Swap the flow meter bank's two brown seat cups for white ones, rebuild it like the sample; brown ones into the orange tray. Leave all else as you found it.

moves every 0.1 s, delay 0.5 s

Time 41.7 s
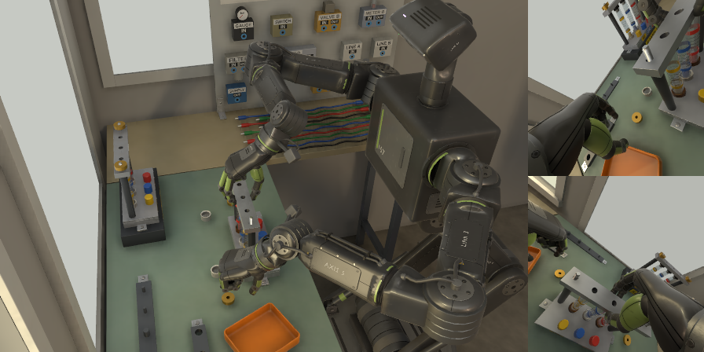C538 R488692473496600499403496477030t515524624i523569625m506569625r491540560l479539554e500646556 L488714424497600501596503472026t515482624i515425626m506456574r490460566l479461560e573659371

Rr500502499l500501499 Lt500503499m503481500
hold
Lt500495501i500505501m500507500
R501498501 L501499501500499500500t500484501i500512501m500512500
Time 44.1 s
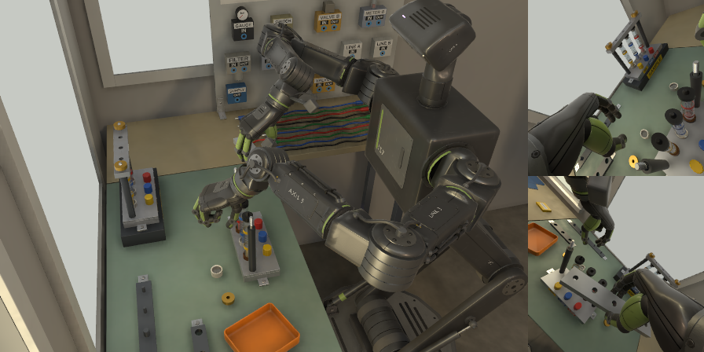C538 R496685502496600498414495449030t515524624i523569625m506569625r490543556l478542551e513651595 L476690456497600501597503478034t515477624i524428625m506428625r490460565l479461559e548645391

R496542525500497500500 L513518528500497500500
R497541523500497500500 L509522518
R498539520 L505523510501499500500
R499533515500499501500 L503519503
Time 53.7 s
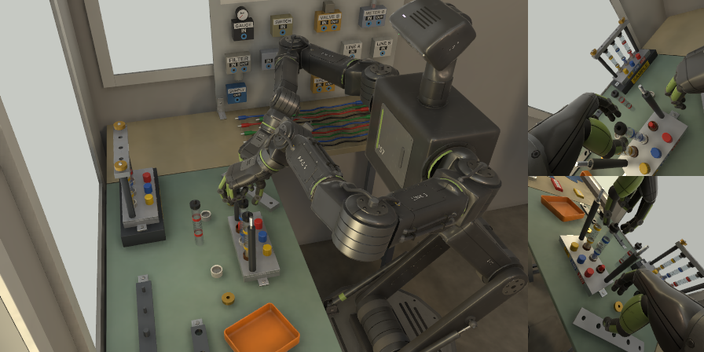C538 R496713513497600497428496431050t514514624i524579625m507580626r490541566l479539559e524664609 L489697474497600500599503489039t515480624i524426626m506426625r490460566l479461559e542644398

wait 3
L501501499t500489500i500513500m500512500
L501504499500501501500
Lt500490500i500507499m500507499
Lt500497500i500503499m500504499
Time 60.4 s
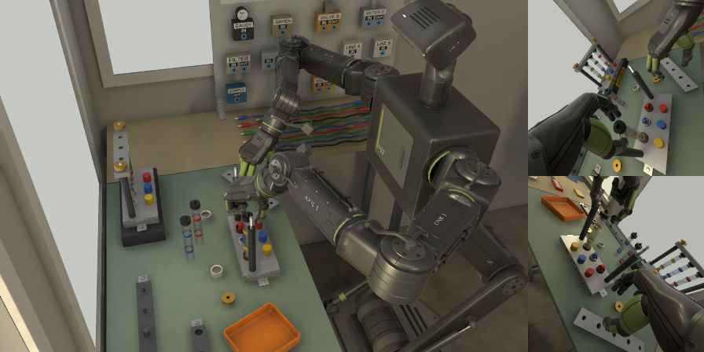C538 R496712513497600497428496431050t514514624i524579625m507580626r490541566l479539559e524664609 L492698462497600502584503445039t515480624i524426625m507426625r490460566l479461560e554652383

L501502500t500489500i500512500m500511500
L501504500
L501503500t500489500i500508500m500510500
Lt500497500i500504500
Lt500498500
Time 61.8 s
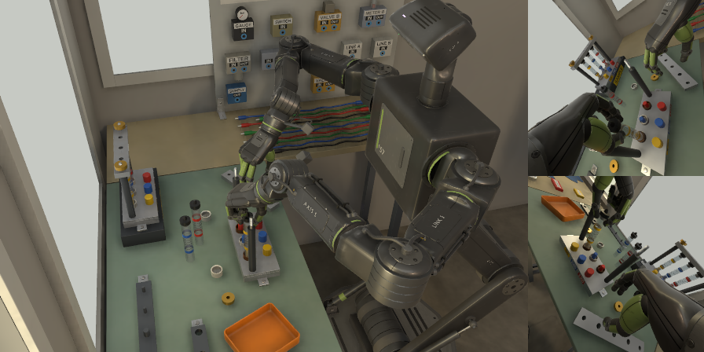C538 R496712513497600497428496431050t514514624i524579625m507580626r490541566l479539559e524664609 L492701462498600502583503445014t515468623i524439625m506439625r490460563l479461557e554654383

L501498500r500499498l500499498
L501492500
L501485500
L501481500r499499499l500499499
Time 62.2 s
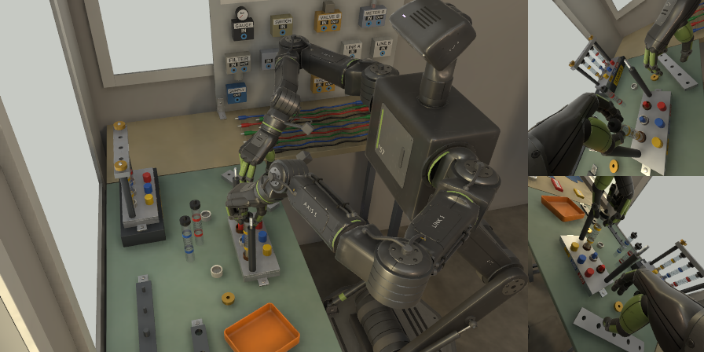C538 R496712514497600497428496431050t514514624i524579625m507580626r490541566l479539559e524664609 L492701462498600502583503445014t515468623i524439625m506439625r490460560l479460555e554654383

L501480500
L496480498500499499500
L489482496500497499500r500499499l500500499
L476488493500495500500
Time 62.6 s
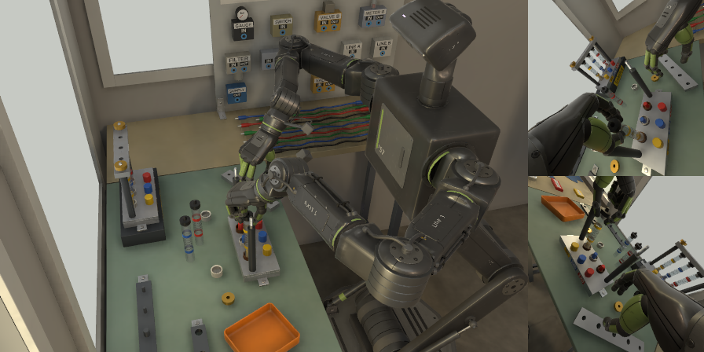C538 R496712513497600497428496431050t514514624i524579625m507580626r490541566l479539559e524664609 L491700462497600502583503445014t515468624i524439625m506439625r490459558l479459552e554653383

L465496489500494500500e488497511
L457504485500492500500e485502513
L455509483500491501500e484505514
L454513484500490501500e482507517
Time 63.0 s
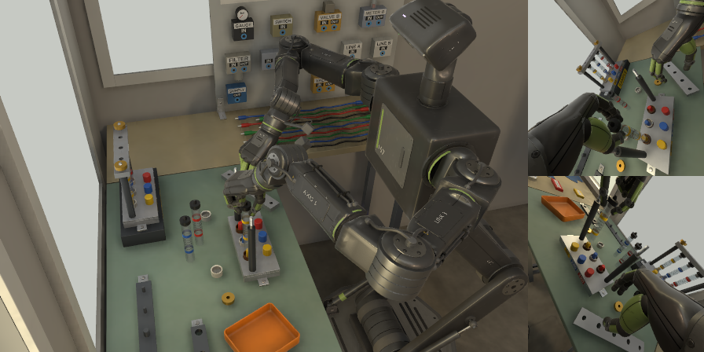C538 R496712514497600497428496431050t514514624i524579625m507580626r490541566l479539559e524664609 L489691461498600502584503447014t515468624i524439625m506439625r490458557l478458551e553649384

L455515486500490501500
L459517495500491501500
L464518503500493501500
L471519508499495501500
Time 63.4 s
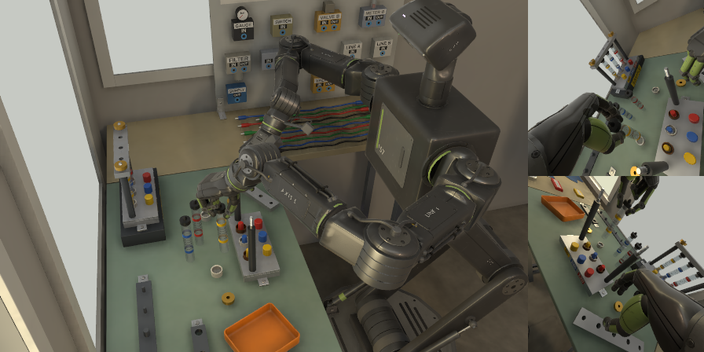C538 R496712514497600497427496431050t514514624i524579625m507580626r490541566l479539559e524664609 L474691457499600502589502455014t515468624i524439625m506439625r490458556l478459551e549649388

L479519508499496501500
L490517505
L498513501
hold
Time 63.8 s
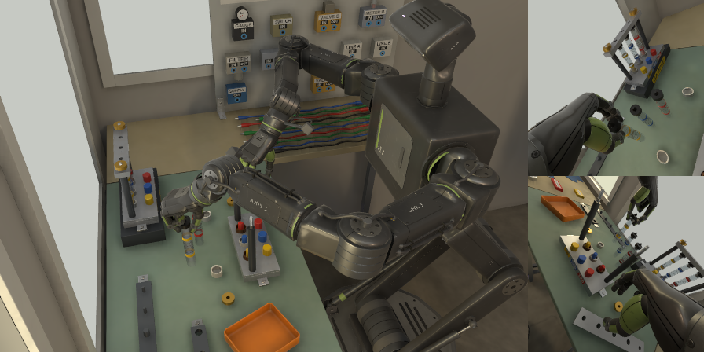C538 R496712513497600497428496431050t514514624i524579625m507580626r490541566l479539559e524664609 L455698453498600502594502467014t515468624i523439625m506439625r490458556l478459551e541652397

L502501499
hold
hold
hold
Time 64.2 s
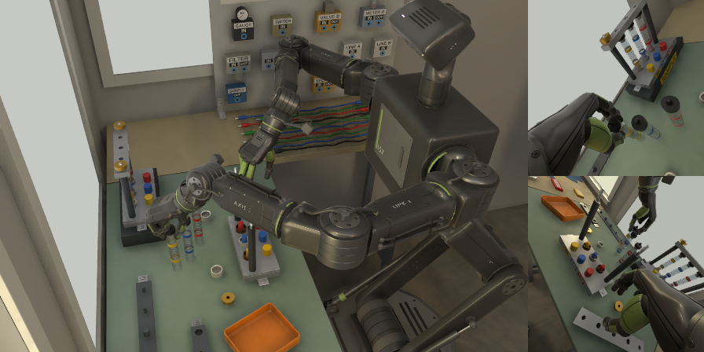C538 R496713514497600497428496431050t514514624i524579625m507580626r490541566l479539559e524664609 L447706456498600501596502471014t515468624i524439625m506439625r490458556l478459551e535657405

Ri499501500m500499499 Lt500487496i499507498m500507497r500499500
Rt501494501i498508501m499489495
Rt500485501i495517501m498474480
Rt501478499i494522498m499469463
Rt500481498i493517497m501478460
Ri496509498m501491472
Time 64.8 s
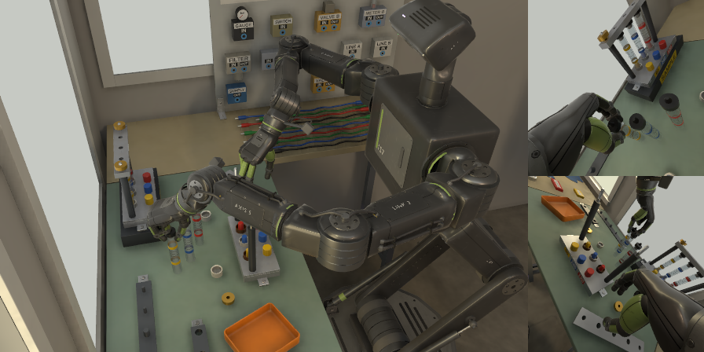C538 R496712514497600497428496431050t514514624i524579625m507579626r490541566l479539559e524664609 L447708456497600501596503471014t515468624i524439625m506439625r490458556l478459551e535658405

Rm501499489
Rm500500495
Rm500500498
hold
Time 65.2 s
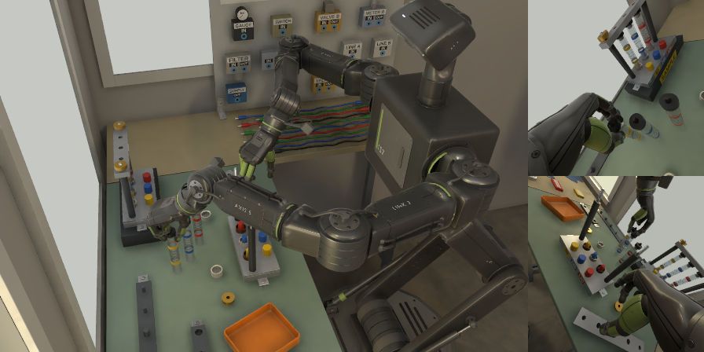C538 R496713514497600497428496431064t515495625i518600625m505548595r490541566l479539559e524664609 L447708456497600501596503471014t515468624i524439625m507439625r490457556l478459551e535658405

hold
hold
R504499491500499500500t500516502i500483502 L501499500501499500500t500494498i500503499m500504498
R507499483 Lt501500500i500501500m500501500
R510500477500499500500t500513500i500486500 L501499499500500500500t500502500i500498500m500498500
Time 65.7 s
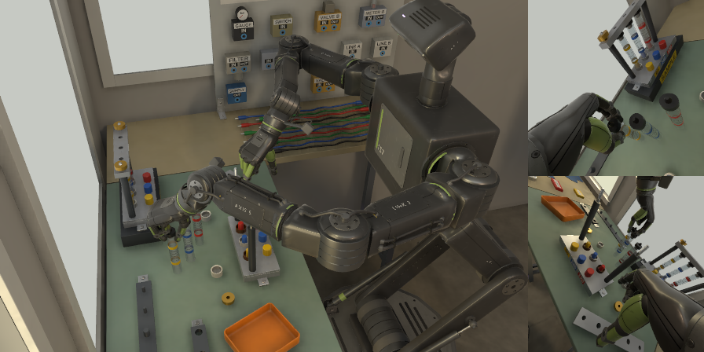C538 R496712514497600497428496431071t515488623i515605624m506544574r490541566l479539559e524664609 L447708456497600501596503471014t515468624i524439625m507439625r490457556l478459551e535658405

R512500474t500508499i500490499 Lt500503500i500495500m500495500
R514500470499499500500t500510500i500489500 Lt500510500i500487500m500488500r500501502l500501501
R514500468t500513500i500488500 L501497499t500510500m500489500r500500504l501503503
R512500467500499500500t500512500i500495500 L501490500t500506500r500501504l501502505
R508500466500499499500i500496500e480500464 L502481500i500498500r500501503e499489502
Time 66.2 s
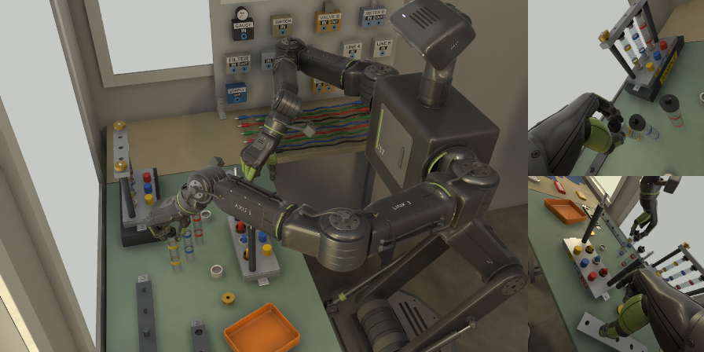C538 R498713508497600497428496430047t515504625i515588626m506544574r490541566l479539559e519665604 L447708456497600501596503472017t515470624i524439625m507438625r490457556l478459551e535658405

R502500466499498499500i500493499m500500499r500500499 L503473499r500503504e502485500
R496501467499497499500t500501500i500498500m501500500 L505469497r500501505l500500502e502485499
R491502468499496499500t501508499i501492499m500500499l500500499 L512472493r500501503e508486491
R487503468498495499500t501500500i499502501m500500501l500500501 L521478489r500500502l500500502e513489482
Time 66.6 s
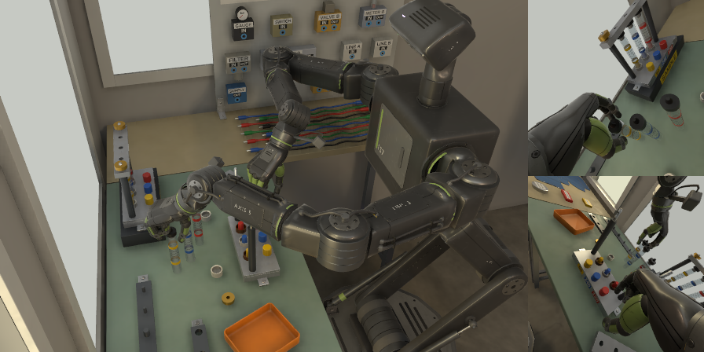C538 R503713494498600496429496429027t515517625i515576625m506544574r490541566l479539559e509667590 L447706456498600501596503472038t515480624i524426625m507426625r490458560l479461554e535657405

R485505469498495498500t500498500l500500501 L529492484e519496474
R484505470498495498500r500500501 L534503482r500500501l501500502
R486507474498496499500i500501500 L538517480t500501501
R488508479498497500500 L539525480
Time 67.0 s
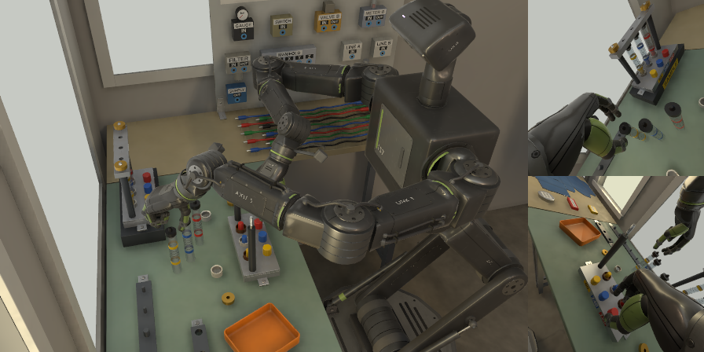C538 R501714480500600495432496427020t515522624i516571625m507543574r490541566l479539559e503667576 L449695454497600501596503472039t515480624i524426625m507426625r490460565l478461557e537651404

R491509485499497499500 L539529480
R493508489499498499500 L537528481
R496508493499499500500 L534527484
R498508496 L529523487
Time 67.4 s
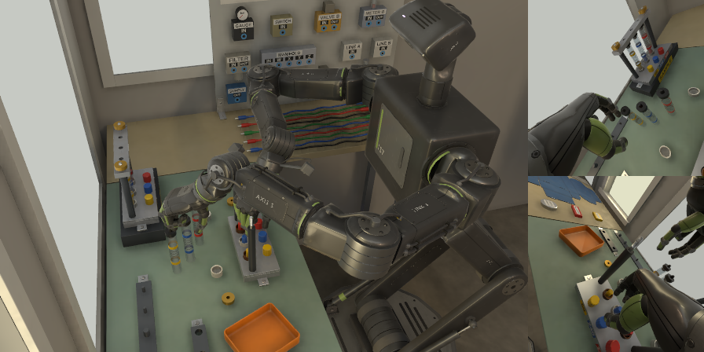C538 R495717467503600493438496422023t515520624i515573626m506543575r490540566l478539560e501669567 L463696446497600501596503472039t515480624i524426625m507426625r490460566l479461559e546651391

R499504499 L522517490e519504488
R500501501 L516512493e512502493
L509506497
hold
